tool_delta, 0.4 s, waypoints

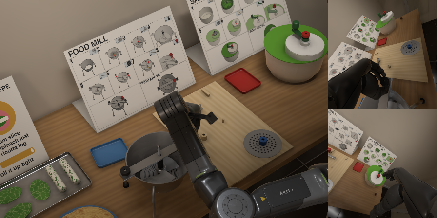R 458 908 1307, 0 100 0, -41 0 91, 96, tips 15 -12 123, 21 106 124, 4 106 125, -13 107 122, -28 104 102. L 11 1164 1091, 0 100 -1, -35 -1 -94, 23, tips 14 -27 124, 21 -66 125, 4 -63 126, -12 -58 122, -28 -60 109. Base. Camera 1350, -4 70 72, 100 6 0

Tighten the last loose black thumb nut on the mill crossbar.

R500499499500500500500 L501501500500500416507t500502500i500497500m500495500r500495500l500495500 B500500500
